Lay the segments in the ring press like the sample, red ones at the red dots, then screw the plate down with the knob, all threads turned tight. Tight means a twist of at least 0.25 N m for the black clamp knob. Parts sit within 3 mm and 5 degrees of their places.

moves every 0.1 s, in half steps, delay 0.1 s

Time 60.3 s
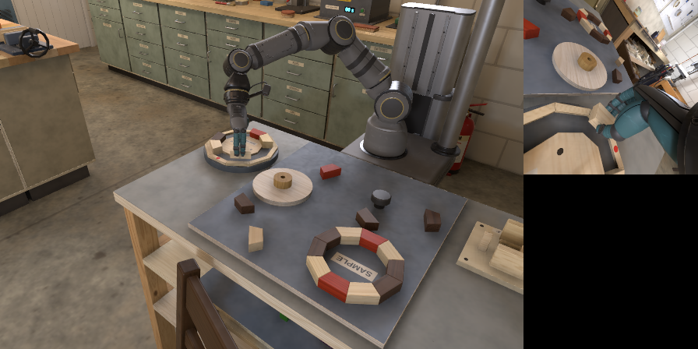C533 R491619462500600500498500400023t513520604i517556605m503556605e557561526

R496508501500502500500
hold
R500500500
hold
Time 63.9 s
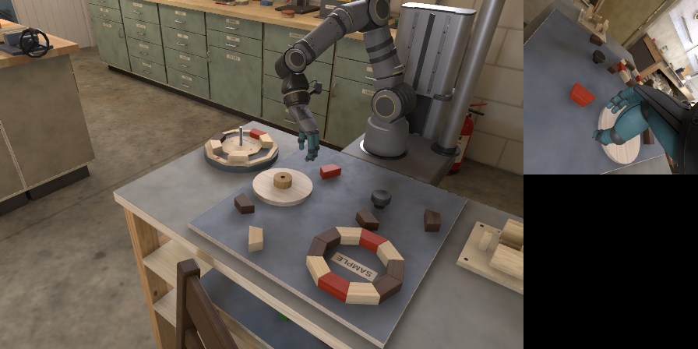C533 R536615454499600500532500405044t513511604i518567605m503567605e580546528

R560532488499484498500e509496496
R532526493
hold
hold
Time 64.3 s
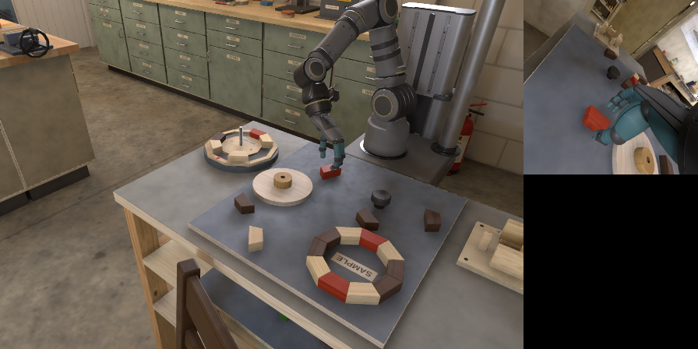C533 R548619451500600500542500409044t513511604i518567605m503567605e584544527

hold
hold
R497514499502498499500t500504500i500497500m500497500
R497528499t500509500i500492500m500492500
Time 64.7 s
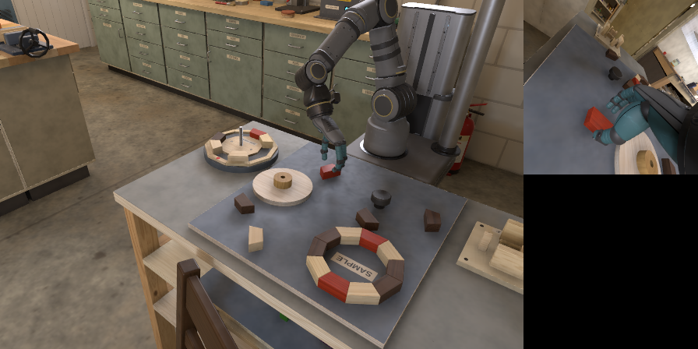C533 R549620451500600500542500409044t513511604i518567605m503567605e584544527

R497532499t500513500i500488500m500488500
R497526499t500511500i500488500m500488500
R498516501t500502499i500497499m500499499
Rt501509498i500495498m500499499
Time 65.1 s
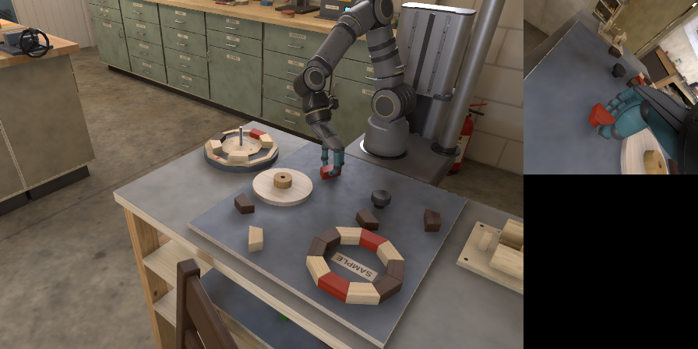C533 R548624451501600500543500410025t513520605i518557606m503557606e581545527

Rt502517495i500491497m500497498
R497498499500502500500t502518495i500489497m500495498
R496478501500506500500t502518495i499488497m500493498
R487456502500512500500
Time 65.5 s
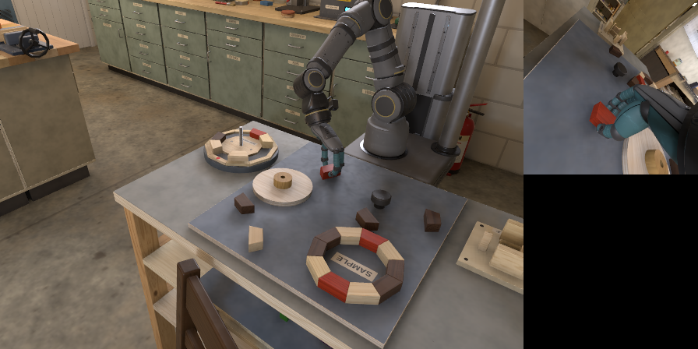C533 R548625451500600500543500410023t513522604i518557605m503558605e580545527

R451440510500528500500
R412440517500546500500
R377456526500558500500
R359472531500562500500
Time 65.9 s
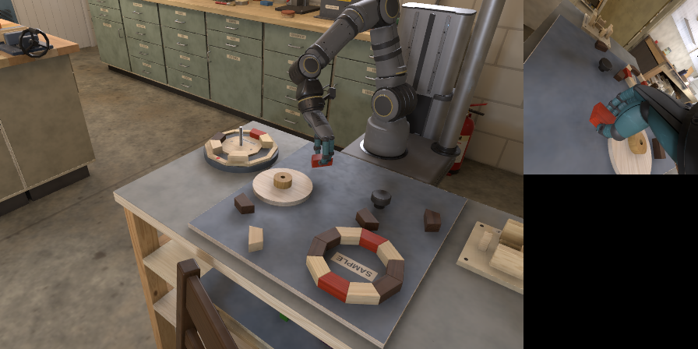C533 R540616453500600500527500404023t513522604i517557605m503557605e584544526

R350486533500564500500
R347494535500566500500
R344500534500566500500
R344502534501566502500e443526491
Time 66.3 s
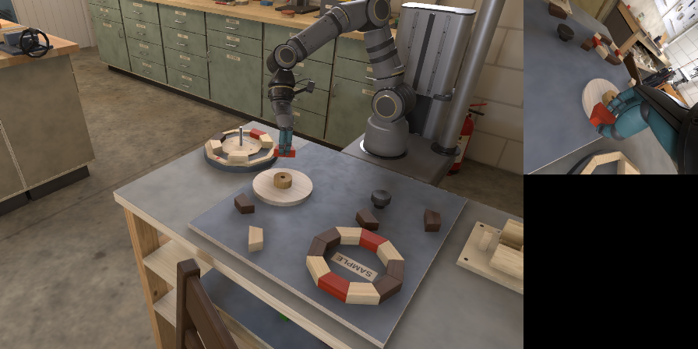C533 R517613458501600500493500400023t513522604i517557605m503557605e579546527

R344502534501566502500e440532488
R346504533501566502500e434540492
R355510532499562503500e431548499
R371520528499556503500t501518494e433552502
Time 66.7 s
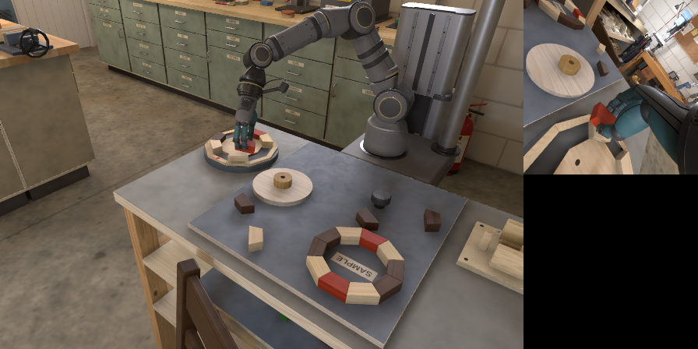C533 R493614463501600500458500409023t513522604i517557605m503557605e569551526

R409532519499540503500e448544506
R448540509501526502500e466532507
R478532503e482516505
R493520500
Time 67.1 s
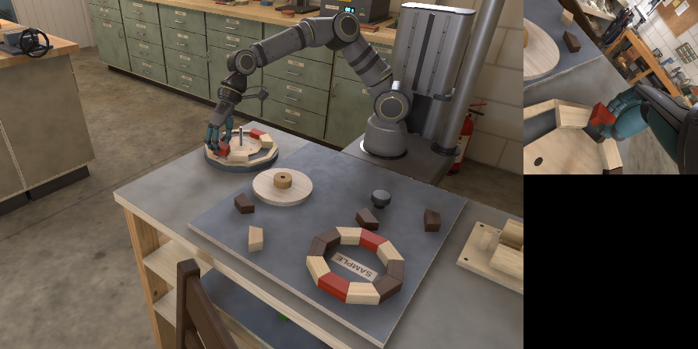C533 R479618467501600500440500420023t513522604i517557605m503557605e560558526

hold
hold
hold
hold
R501500502498498501500
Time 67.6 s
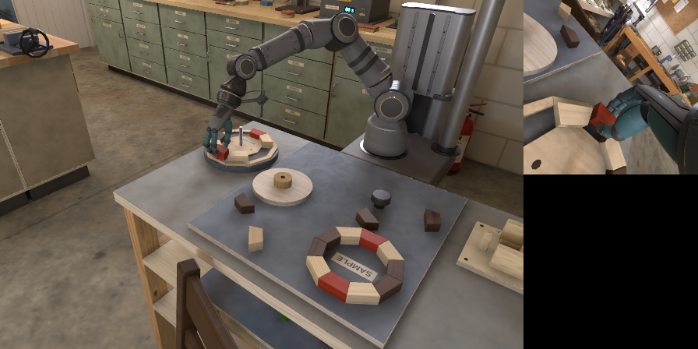C533 R478620467500600500439500421023t513522604i517557605m503557605e559559527

R505500504497498499500t500517495i500487496m501494498
R507502507496496501500
R508502512
R508502512497498499500
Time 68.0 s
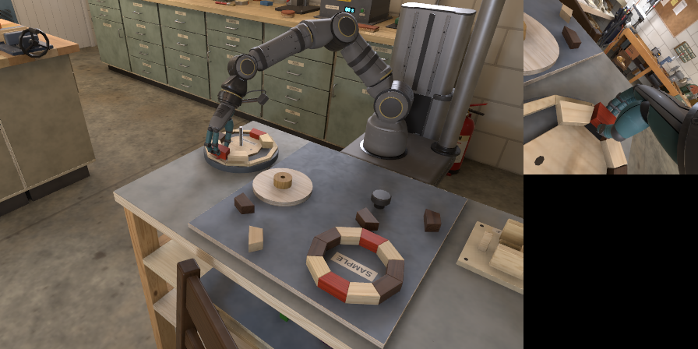C533 R479620467500600499440499420023t512522604i517557605m503557605e559559528

R508504512
R506508505
R504512502
R500514500
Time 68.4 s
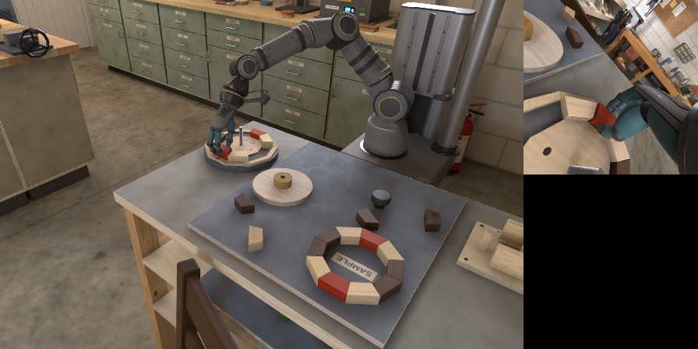C533 R480621469500600498440498420023t512522604i518557605m504557605e560559530

R499512498
hold
hold
hold
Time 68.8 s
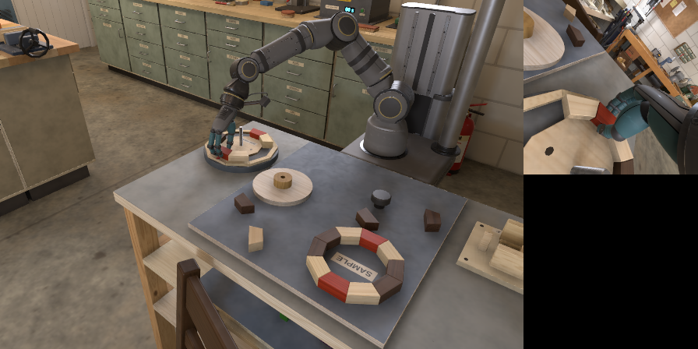C533 R480623469500600498440498420023t512522604i517557605m504557605e560559530

hold
R500502500t501509498i500494499m500497499
Rt500499500i500499500m500499500
Ri500501500m500501500
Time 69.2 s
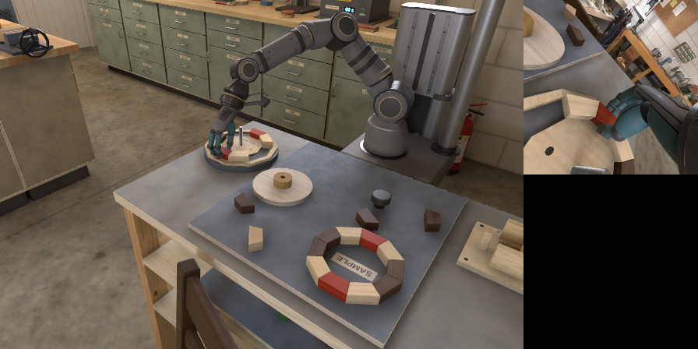C533 R480623469500600498440498420024t512521604i518557605m503558605e560559530

Rt500499500i500501500m500502500
R500500500t500498500i500502500m500502500
R499492498t500497500i500503500m500503500
R501472494500502500500t500492500i500509500m500508500
R505452482500506500500i500507500
R517450440500514500500i500505500
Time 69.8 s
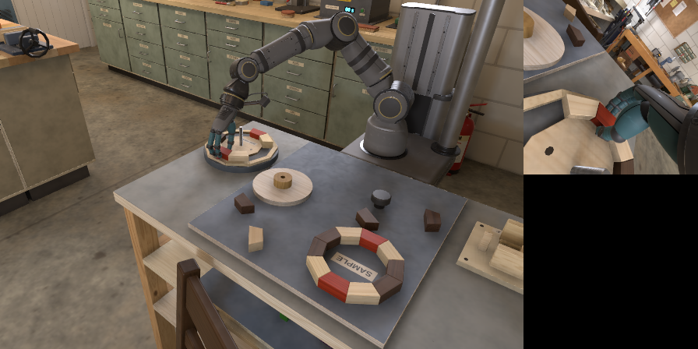C533 R480622469500600498440498420034t512516604i518563605m503563605e560559530

R530460395503524501500
R540476356503530501500t501499500e513478416
R546488340503534501500e503492413
R547494335500536500500e492508414
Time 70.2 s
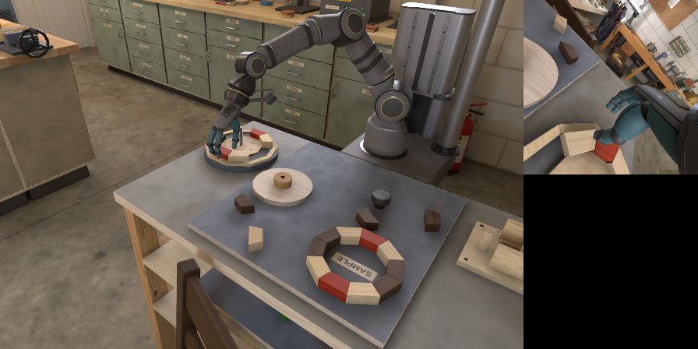C533 R484616456500600499432499427043t512512604i518567605m503567605e563555521

R547498335500536500500e482520410
R545504343500534500500e475532410
R541510358501532502500e473542414
R530522395501526502500e474544433
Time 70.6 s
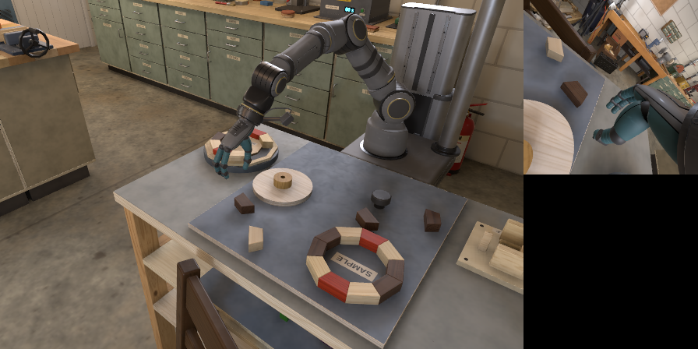C533 R491615430501600500420501441044t513511604i518567605m503567605e560557507

R520530430499520503500e478538454
R509526464498512501500
hold
hold
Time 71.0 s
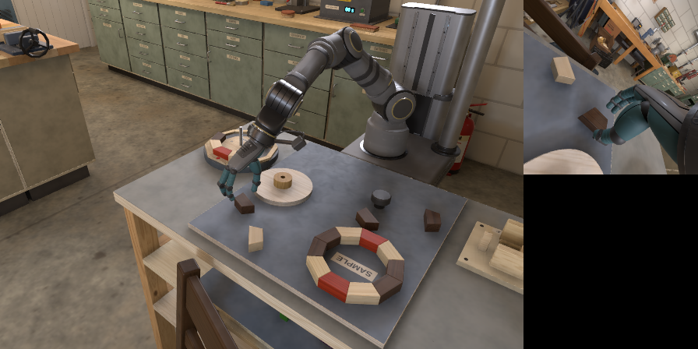C533 R495619416500600500413500451044t513511604i518567605m503567605e556563498

hold
hold
R498514501t500503500i500497500m500497500
R498526501t500509500i500491500m500492500e486514505
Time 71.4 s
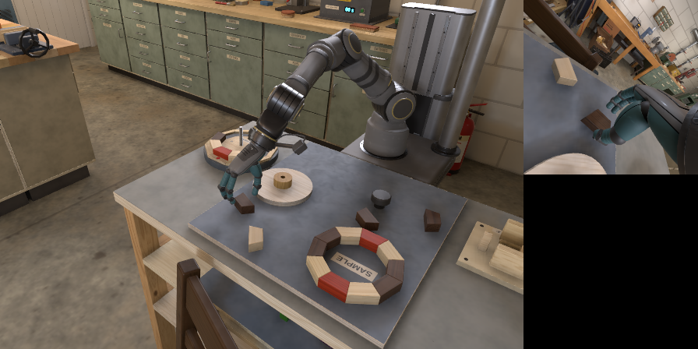C533 R495620415500600500412500452043t513511604i518567605m503567605e556564498

R498530501t500512500i500488500m500488500e483518507
R500524500t500511500i500488500m500488500e483516507
R500514500t500506500i500494500m500495500e489510505
Rt500502499i500497499m500500499
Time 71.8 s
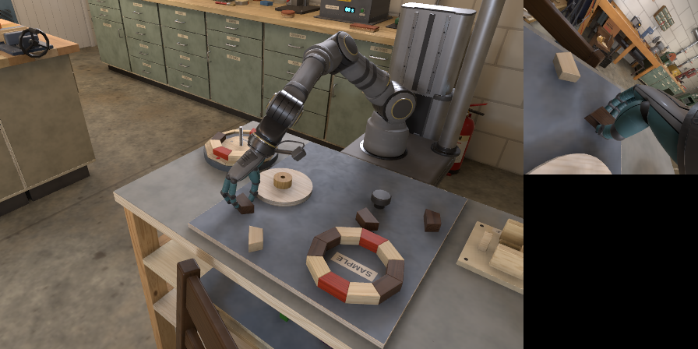C533 R495624416500600500412500452025t513520605i518557606m503557606e554566499

Rt501510497i500493497m500498498
R501500502500502500500t502517495i499489496m500495498
R501478504500506500500t502518494i499488496
R503454515500512500500t502518494i499487496m500494498e508486509
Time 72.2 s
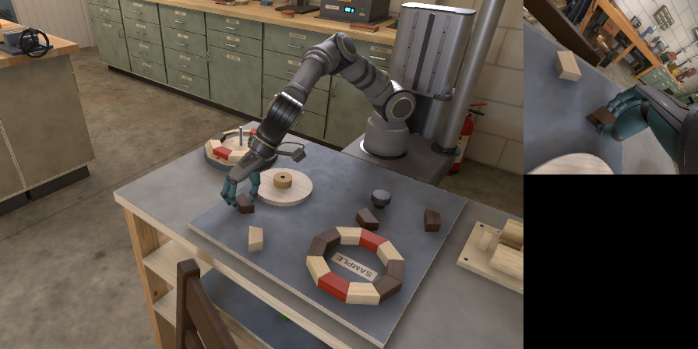C533 R495625416500600500412500452023t513521604i517556605m503557605e553567499

R511438551500526500500t501518495
R522438592500542500500
R529454628500554500500
R536474648500558500500
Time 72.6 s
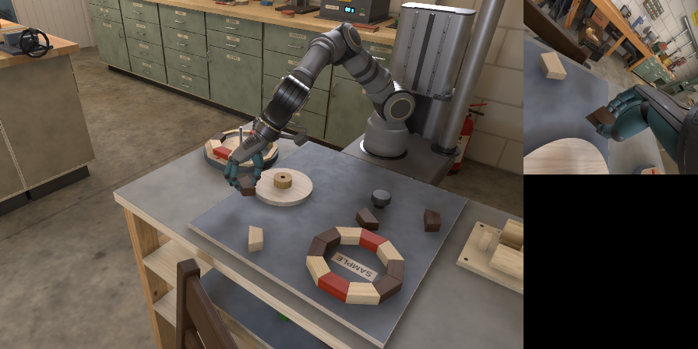C533 R497616424500600499406499466023t513521604i517556605m503557605e557561503

R537490656500560500500
R539498660500562500500
R539500660502562499500e622436526
R538504658502562499500e630446503
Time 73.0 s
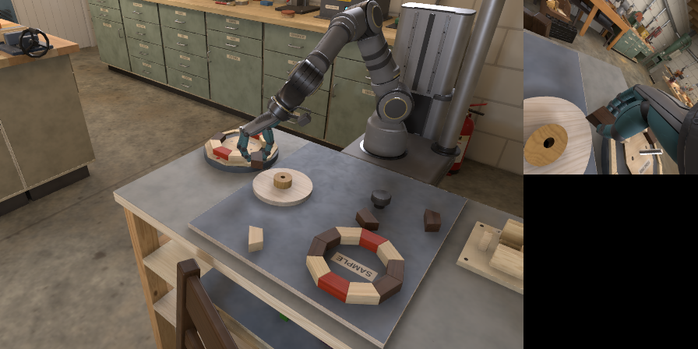C533 R503613448499600498400499497023t513521604i517556605m503557605e571549514

R535510650502558499500
R531520634502552499500
R523532593502538499500
R513540554500524500500
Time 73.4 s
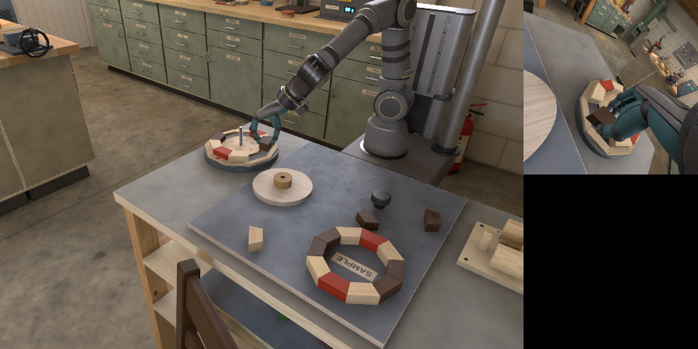C533 R508615471498600499404499527023t513521604i517556605m503557605e591541513

R506534523
hold
R499510503502502499500
hold
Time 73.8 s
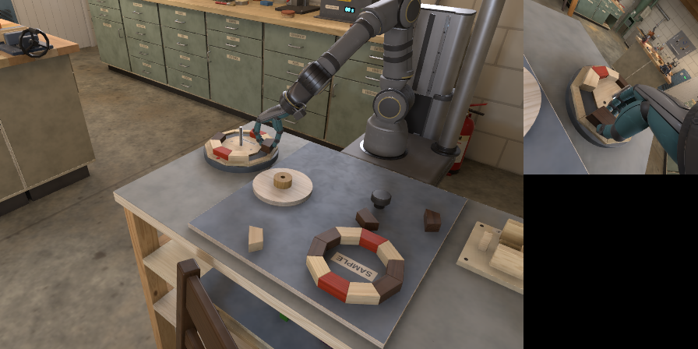C533 R509620475498600499406499534023t513521604i517556605m503557605e593541512

hold
R499500498
hold
hold
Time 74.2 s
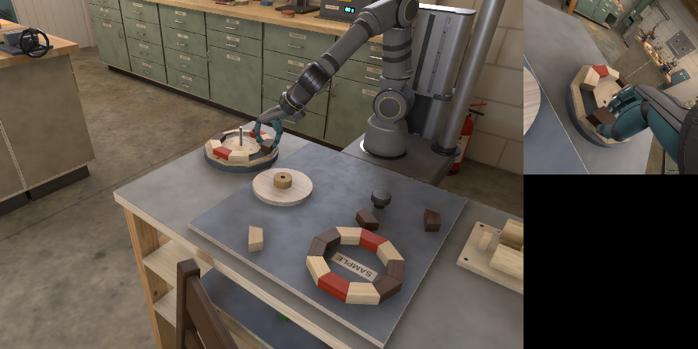C533 R509620476499600500406499535023t513521604i517556605m503557605e592541513

hold
R494500502
R489500502499498498500
R486502505
R486504505
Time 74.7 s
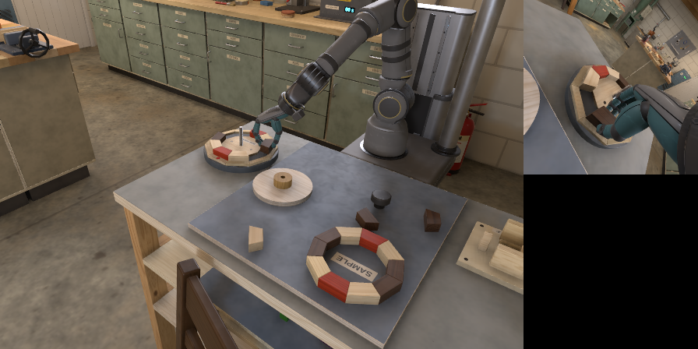C533 R509620476499600499406499534023t513521604i517556605m503557605e591541513

R489506502
R494510502
R497512499
R500514500
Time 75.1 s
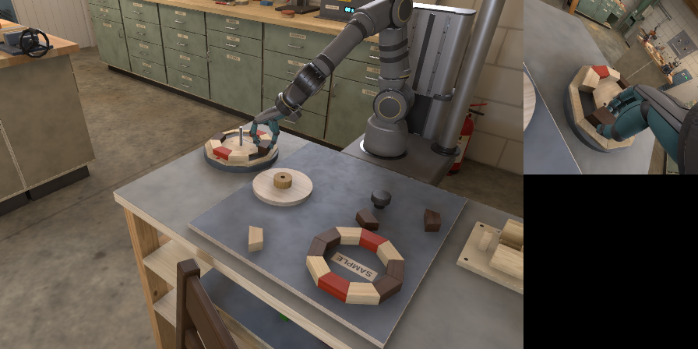C533 R507622476499600499406500534023t513521604i517556605m503557605e589542515

R500510500
hold
hold
hold
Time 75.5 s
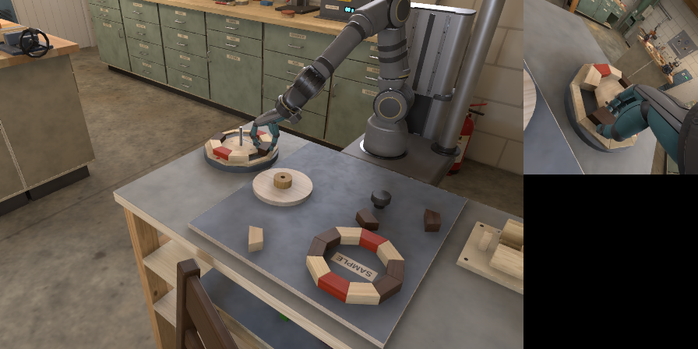C533 R507623476499600499406500534023t513521604i517556605m503557605e588542515

Rt501514497i500490498m501496499
R500502500t500505499i500497499m500499499
Rt500499500i500501500m500501500
Rt500499500i500501500m500501500
R497498499t500498500i500502500m500502500
R499492498t500498500i500502500m500502500
R501472497500498500500t500495500i500506500m500506500
R508454487500496500500t500492500i500508500m500508500
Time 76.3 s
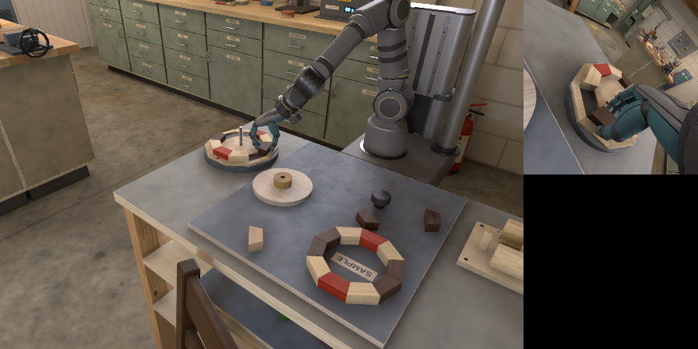C533 R507623476499600499406500534028t512518604i517559605m503559605e588542515

R532452454500488500500t500494500
R560462418502480499500
R581478388502472499500
R589488376502470499500
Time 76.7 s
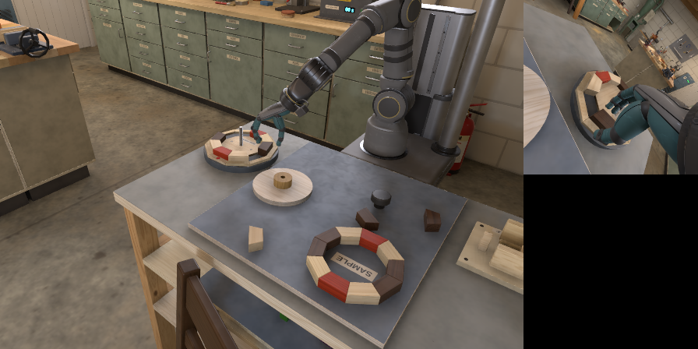C533 R511616471499600499404500529043t512512604i517567605m503567605e594541511

R594496372500468500500e500500493
R596498371499468498500e468504503
R596500368499468498500e441508502
R596500368499468498500
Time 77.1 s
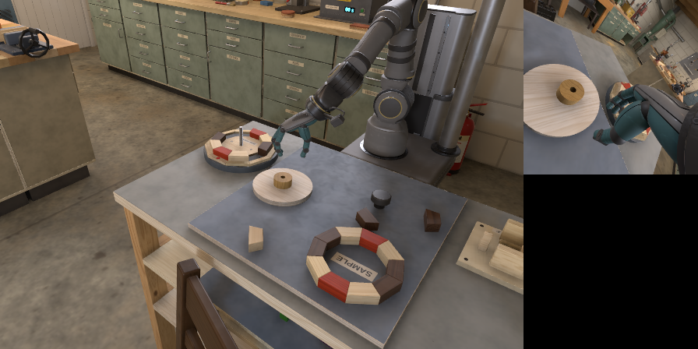C533 R526615451499600500401499513043t512511604i517567605m503567605e596541509

R595500369500468500500
R595500369500468500500i501500500
R595502369500470500500
R595502369500470500500
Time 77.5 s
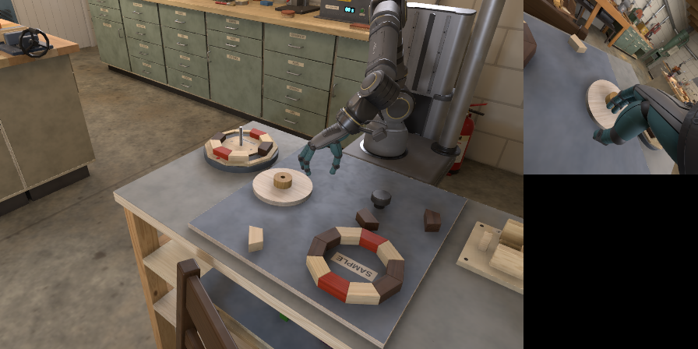C533 R541615430500600500400500495043t512511604i517567605m503567605e583543507

R590508377500470500500
R582514390500472500500
R563526418500478500500
R540532446499484498500e474536452
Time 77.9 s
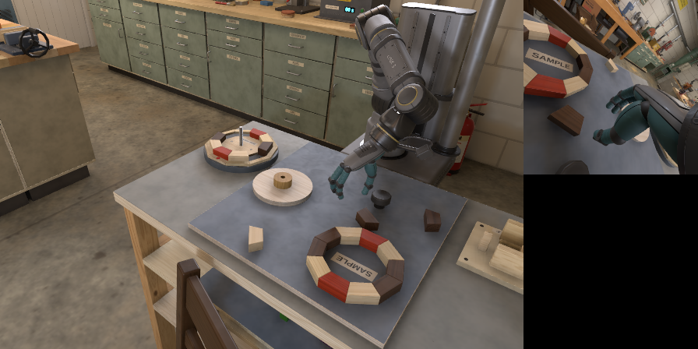C533 R555615410500600500402500479044t512511604i518567605m503567605e575550495

R521526471e479526473
hold
hold
R500502500
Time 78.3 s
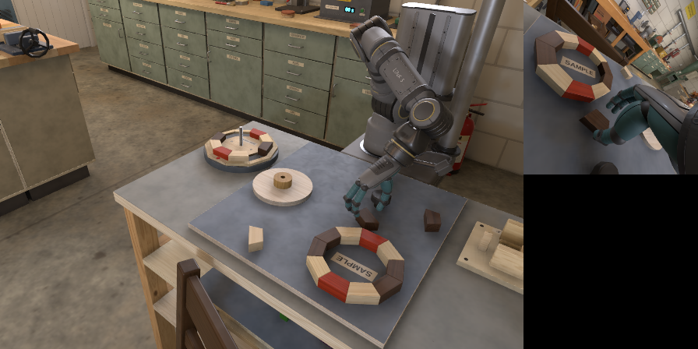C533 R560620403500600500404500473044t512511604i518567605m503567605e571555488

hold
hold
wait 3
R497498502
hold
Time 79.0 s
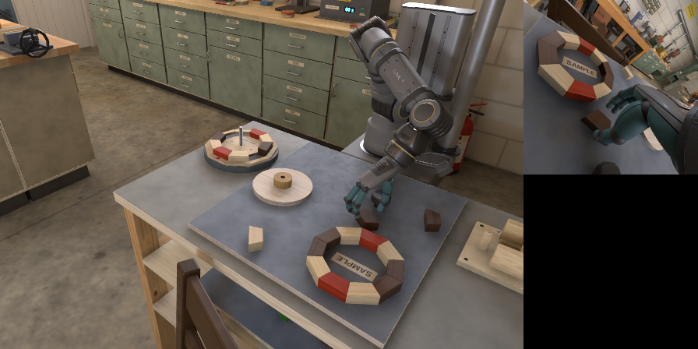C533 R561620403500600500404500472044t512511604i518567605m503567605e571555488

hold
hold
hold
R500514500t500506500i500494500m500495500
R500526500t500511500i500489500m500489500
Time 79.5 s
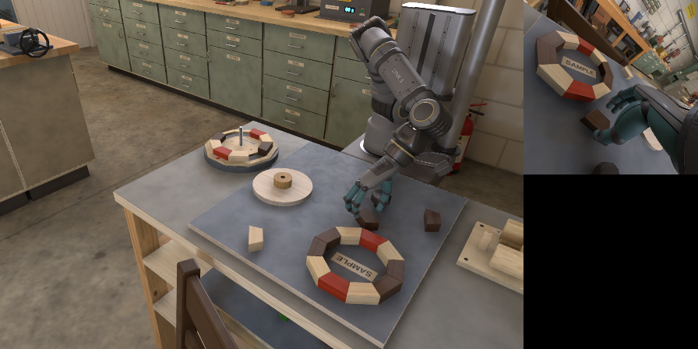C533 R560620403500600500404500472043t512511604i518567605m503567605e571555489

R500530500t500512500i500488500m500489500
R500524500t500510500i500494500m500490500
R500516500t500498500i500499500m500498500
Rt501506498i499495498
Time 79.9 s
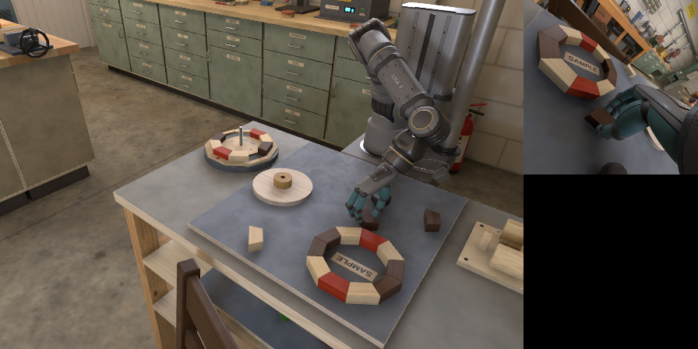C533 R560624403500600500404500472025t512520605i518557606m503557606e570556488

Rt502514496i499490497m501497498
R498498501498502501500t502520494i499487496m501495498
R497476502498506501500
R488454511500512500500m500494498
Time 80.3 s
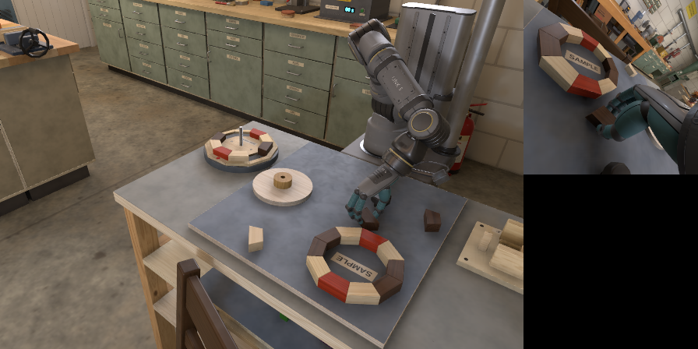C533 R560625403500600500404500473023t512521604i518556605m504557605e570556487

R463438538500528500500
R435438569500544500500
R412454594500556500500
R398472609500560500500
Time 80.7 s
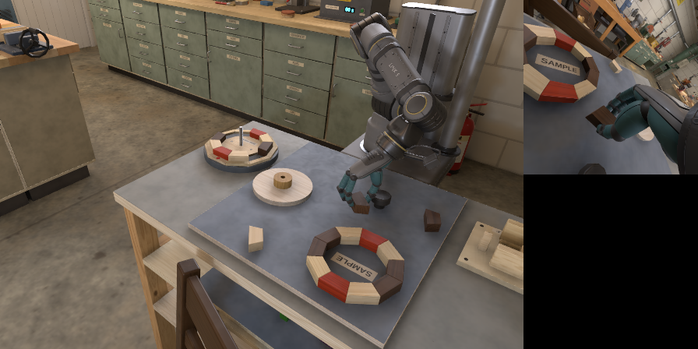C533 R554616410500600499401500489023t512521604i518556605m503557605e572553491

R392486615503562501500
R389494617503564501500
R389498617503564501500
R389500617500564500500
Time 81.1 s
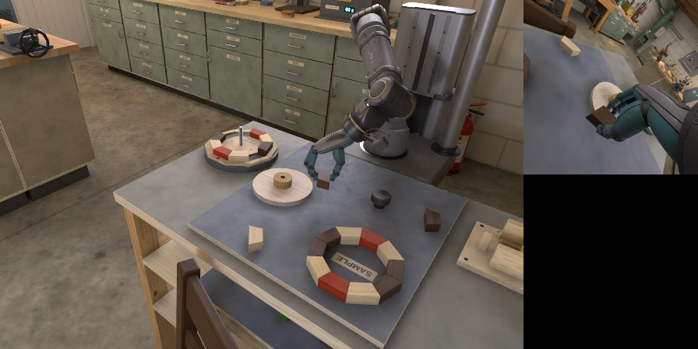C533 R537614427500600500403500522023t512521604i518556605m503557605e573550500

R389500617500564500500
R390500619500564500500e488502525
R390500619501564502500e482508520
R391500616501564502500e472514516
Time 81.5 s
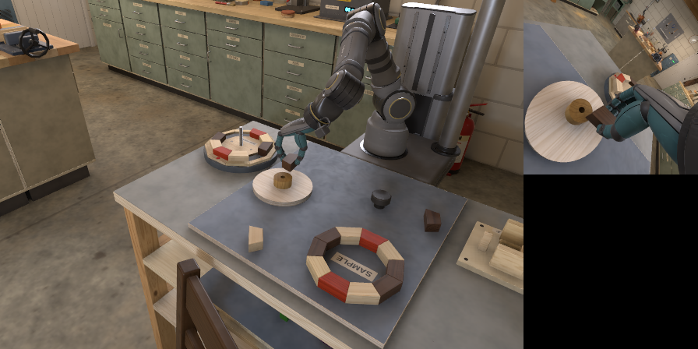C533 R520614446500600500416500555023t512521604i518556605m503557605e571549505

R398508609503560501500e463522513
R410518596503554501500e454530514
R437532567502538499500e454532514
R464540539500524500500e464528510
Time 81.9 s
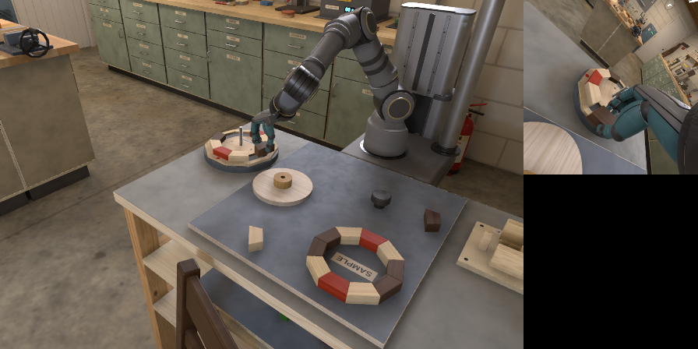C533 R504615463500600500438500578023t512521604i518556605m503557605e566552508

R484532516e477518506
R496520505
hold
hold
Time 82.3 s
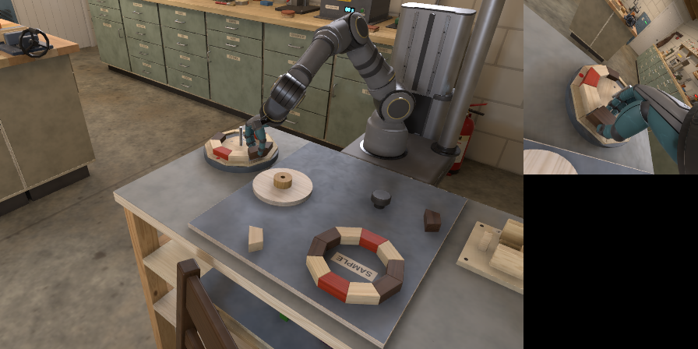C533 R501620466500600500444500583023t512521604i518556605m503557605e562556509

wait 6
R498500501501500502500
R498502504
R496504508502500503500
R492504510
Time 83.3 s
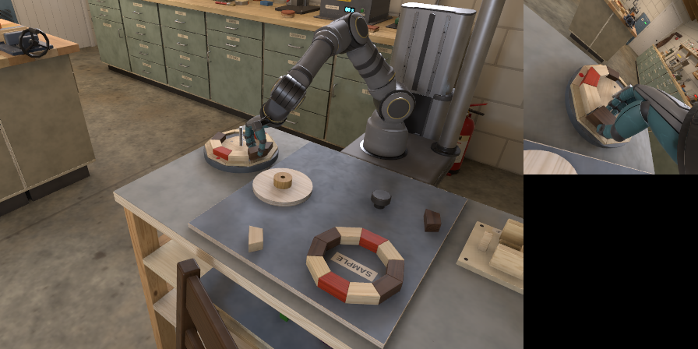C533 R501620466499600501444499583023t512521604i518556605m503557605e561556509

R492506510
R495510506
R498512504
R500514500
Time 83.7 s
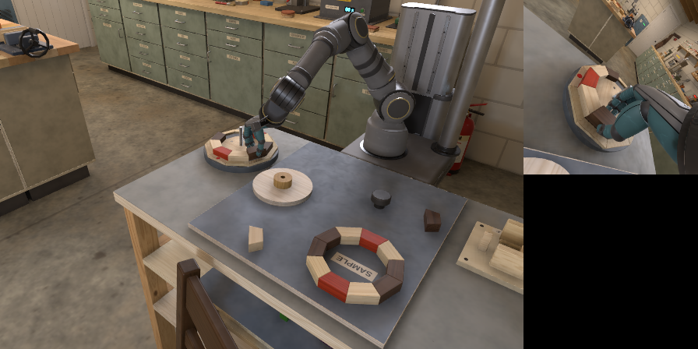C533 R500621468498600501444498583023t512521604i518556605m503557605e561556510

R500512500
hold
hold
hold
